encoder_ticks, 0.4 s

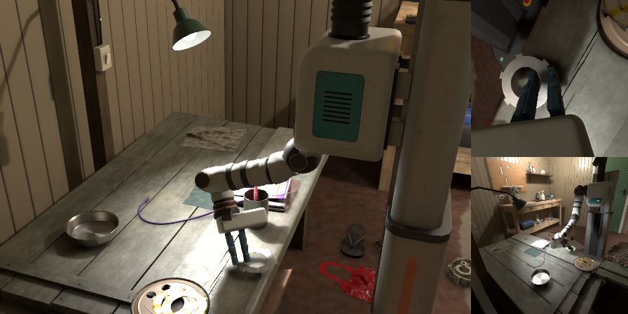R joints 11 1 59 30 -98 46, 289 -120 36, -42 49 -77, 76 65 0, 20. Torso joints 672. Camera -59 866 851, 30 -84 -45, -94 -34 0
2177,2054,2718,2386,937,2566,20,672

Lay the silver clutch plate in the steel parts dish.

2175,2055,2724,2389,931,2568,0,672
